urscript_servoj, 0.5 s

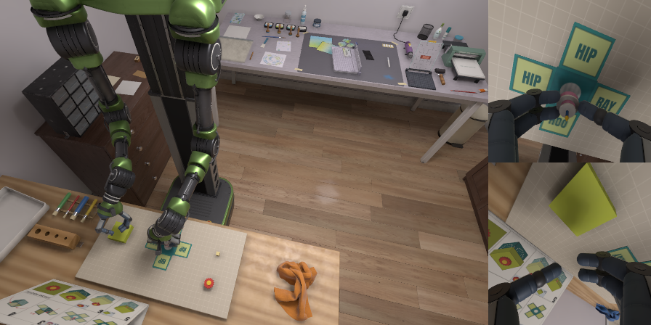R joints -30 -9 102 -54 -53 -87, 521 -65 914, 50 17 -85, -74 59 -31, 20, tips 0 -19 130, 12 18 130, -12 18 131. L joints -4 3 86 38 -78 104, 500 127 848, 0 1 -100, 25 -97 -1, 21, tips 0 19 129, 12 -20 130, -12 -19 130. Torso joints 742. Base. Camera 794 527 1940, -58 -13 -81, -22 98 0
servoj([-0.5241, -0.1650, 1.7726, -0.9409, -0.9276, -1.5228]) # right
rq_move(215) # right
set_thumb([0.000, -0.019, 0.130]) # right
set_index([0.012, 0.018, 0.130]) # right
set_middle([-0.012, 0.018, 0.131]) # right
servoj([-0.0673, 0.0589, 1.5072, 0.6664, -1.3654, 1.8133]) # left
rq_move(212) # left
set_thumb([0.000, 0.019, 0.129]) # left
set_index([0.012, -0.020, 0.130]) # left
set_middle([-0.012, -0.019, 0.130]) # left
set_torso([0.742])
set_base([0.000, 0.000, 0.0000])

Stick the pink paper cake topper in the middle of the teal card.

servoj([-0.5230, -0.1657, 1.7712, -0.9409, -0.9240, -1.5226]) # right
rq_move(214) # right
set_thumb([0.000, -0.019, 0.129]) # right
set_index([0.012, 0.017, 0.129]) # right
set_middle([-0.012, 0.018, 0.130]) # right
servoj([-0.0762, 0.0602, 1.4967, 0.6725, -1.3511, 1.8133]) # left
rq_move(242) # left
set_thumb([0.000, 0.015, 0.127]) # left
set_index([0.012, -0.016, 0.129]) # left
set_middle([-0.012, -0.016, 0.129]) # left
set_base([0.000, 0.000, -0.0003])
